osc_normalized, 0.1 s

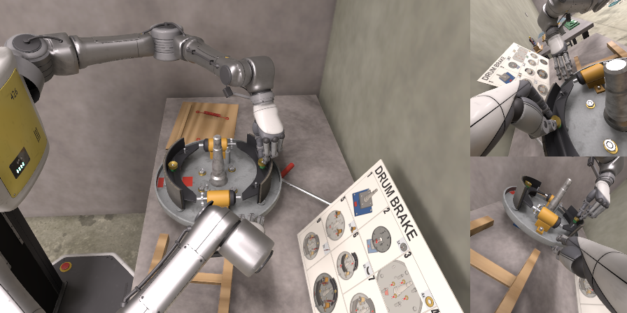R 632 -194 79, 0 1 -100, 17 99 1, 39, tips 31 105 101, 29 155 105, 5 166 110, -19 156 105. L 707 77 165, -1 1 -100, -30 95 1, 0, tips 17 -40 134, 17 -67 137, 7 -47 80, -11 -43 71. Base. Camera 584 -663 804, 5 76 -65, 100 -6 0

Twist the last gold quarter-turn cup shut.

[0.000, 0.000, 0.000, 0.000, 0.000, 0.000, 0.28, 0.000, 0.000, 0.000, 0.000, 0.000, 0.000, -0.007, -0.001, 0.003, 0.000, 0.000, 0.000, -0.006, 0.000, -0.027, 0.003, -0.007, 0.046, 1.00, 0.000, 0.000, 0.000, 0.000, 0.000, 0.000, 0.000, 0.000, 0.000, 0.000, 0.000, 0.000, 0.000, 0.000, 0.000]
